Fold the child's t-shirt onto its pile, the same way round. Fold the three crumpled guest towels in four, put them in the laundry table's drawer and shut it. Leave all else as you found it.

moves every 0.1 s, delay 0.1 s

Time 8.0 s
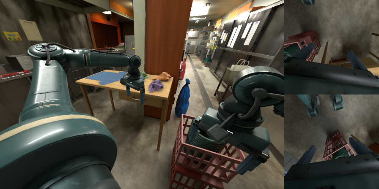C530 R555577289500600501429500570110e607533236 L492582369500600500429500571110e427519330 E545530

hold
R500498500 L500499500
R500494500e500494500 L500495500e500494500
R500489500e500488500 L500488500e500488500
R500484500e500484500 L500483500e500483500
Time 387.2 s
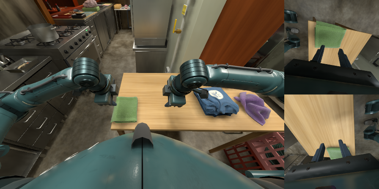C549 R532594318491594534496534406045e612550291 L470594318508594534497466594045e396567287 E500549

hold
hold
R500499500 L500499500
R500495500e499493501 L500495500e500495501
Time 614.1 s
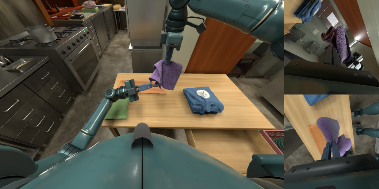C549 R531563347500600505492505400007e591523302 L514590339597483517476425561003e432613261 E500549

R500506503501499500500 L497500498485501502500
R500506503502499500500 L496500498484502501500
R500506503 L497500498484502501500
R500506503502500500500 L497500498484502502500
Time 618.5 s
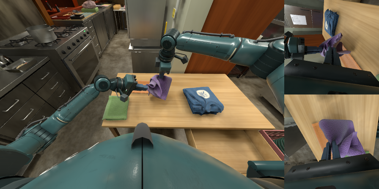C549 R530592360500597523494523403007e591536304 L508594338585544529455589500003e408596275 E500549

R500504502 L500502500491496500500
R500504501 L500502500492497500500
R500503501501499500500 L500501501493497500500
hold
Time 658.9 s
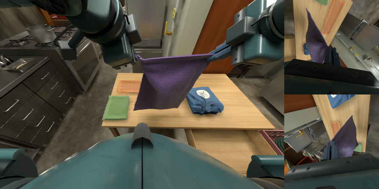C549 R555540317489576564491563423003e628530270 L496540316524573564480439577003e409509293 E500549

hold
hold
hold
hold
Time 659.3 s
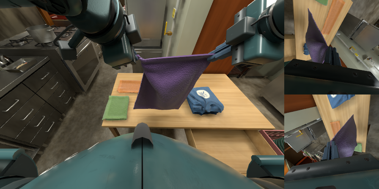C549 R555540317489576564491563423003e628530270 L496540316524573564480439577003e409509293 E500549

hold
hold
hold
hold
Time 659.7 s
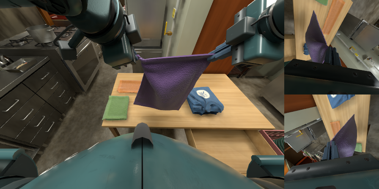C549 R555540317489576564491563423003e628530270 L496540316524573564480439577003e409509293 E500549

hold
hold
hold
hold
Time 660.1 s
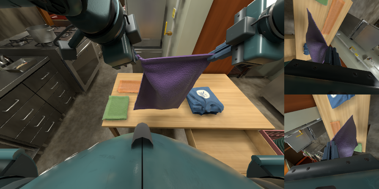C549 R555540317489576564491563423003e628530270 L496540316524573564480439577003e409509293 E500549

hold
hold
hold
hold
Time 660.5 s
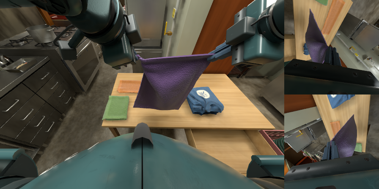C549 R555540317489576564491563423003e628530270 L496540316524573564480439577003e409509293 E500549

hold
hold
hold
hold
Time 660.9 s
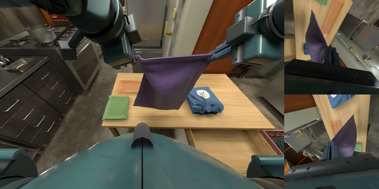C549 R555540317489576564491563423003e628530270 L496540316524573564480439577003e409509293 E500549

hold
hold
hold
hold
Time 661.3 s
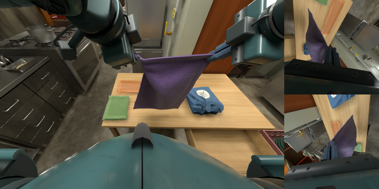C549 R555540317489576564491563423003e628530270 L496540316524573564480439577003e409509293 E500549

hold
hold
hold
hold
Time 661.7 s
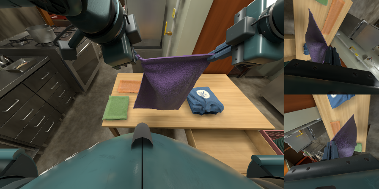C549 R555540317489576564491563423003e628530270 L496540316524573564480439577003e409509293 E500549

hold
hold
hold
hold
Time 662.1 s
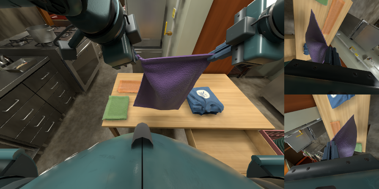C549 R555540317489576564491563423003e628530270 L496540316524573564480439577003e409509293 E500549

hold
hold
hold
hold
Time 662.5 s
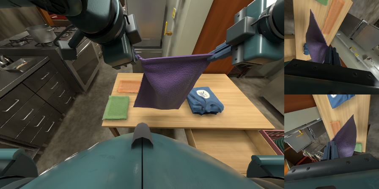C549 R555540317489576564491563423003e628530270 L496540316524573564480439577003e409509293 E500549

hold
hold
hold
hold
hold
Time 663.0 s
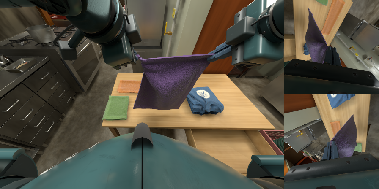C549 R555540317489576564491563423003e628530270 L496540316524573564480439577003e409509293 E500549

hold
hold
hold
hold
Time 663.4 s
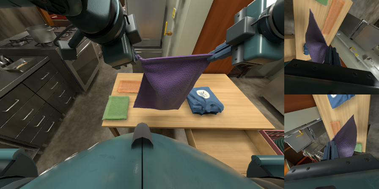C549 R555540317489576564491563423003e628530270 L496540316524573564480439577003e409509293 E500549

hold
hold
hold
R501500503 L500500503503498499500
R500500507500500501500 L501500507506497497500
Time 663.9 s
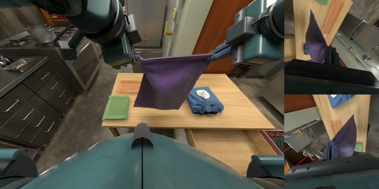C549 R555540317489576564491563423003e628530270 L497540317524572565479438576003e410509293 E500549

R500501510501500501500 L502500510508496495500
R501501511501500501500 L501500512510494495500
R500500512501500502500 L501500513511493495500
R500500513501500502500 L502500513512493494500
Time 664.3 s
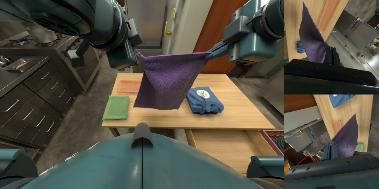C549 R555540321488575565490564424003e627531271 L497540321525561575470431566003e411509294 E500549

R500501514501500502500 L502501514513493494500
R500501514 L502500515513493494500
R500500514501500502500 L502499514512494493500
R500500513 L502500513512494493500
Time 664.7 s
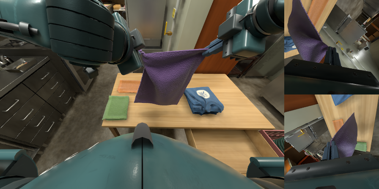C549 R555540327486574565488564424003e627533272 L498540327521544587458424549003e414511297 E500549

R500500513501500501500 L502500512512494494500
R500500511501500501500 L502500511511494495500e513501506
R501500509501500501500 L501500510509495495500
R501500508501500501500 L501499508507495493500
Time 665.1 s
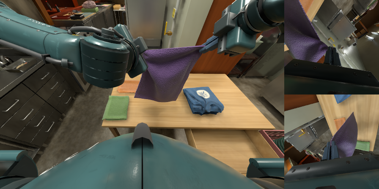C549 R555540332485574566487565425003e626533273 L499540332517527595447421531003e419513299 E500549

R500500505501500501500 L501500504501493479500
L500500501495491462500
L500499500493490455500e499531510
L500500500493489453500
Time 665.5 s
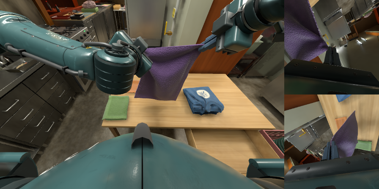C549 R555540334484573567486565425003e626534273 L499540334515522596417449524003e420523304 E500549

L500500500493489453500e502533508
L500500500492490453500
L500499500493490453500e504535505
L500500500493489454500
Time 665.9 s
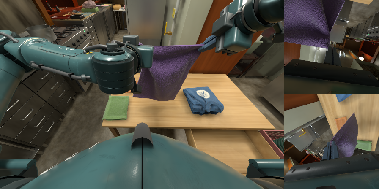C549 R555540334484573567486565425003e626534273 L499540334515522596402519511003e421539306 E500549

L500500500493489454500e510533502
L500500500493490453500
L500499500493490453500e511536499
L500500500492489454500
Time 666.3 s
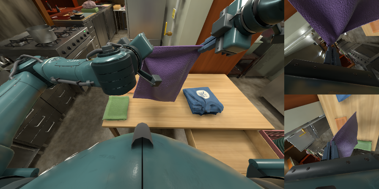C549 R555541334484573567486565425003e626534273 L499541334515521596439579492003e426555307 E500549

L500499500492489454500e515535497
L501499500493490453500e522542491
L501499499494490453500e537561482
L501499499493490454500e553570470
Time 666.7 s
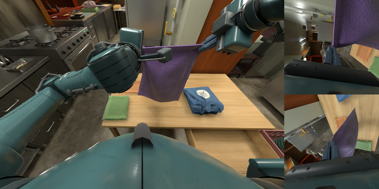C549 R555540334484573567486565425003e626534273 L500540334516522596507597477003e437575303 E500549

L500498500493489454500e565566457
L500498500493489453500e572555447
L499499500493489453500e563537449
L499499500493489455500
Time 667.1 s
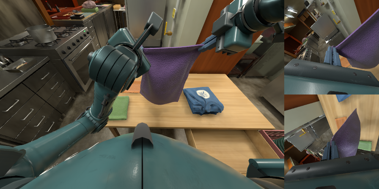C549 R555540334484573567486565425003e626534273 L500540334516522596572564473003e466599282 E500549

L499499500495492466500e534510469
L500500500498496484500
hold
hold
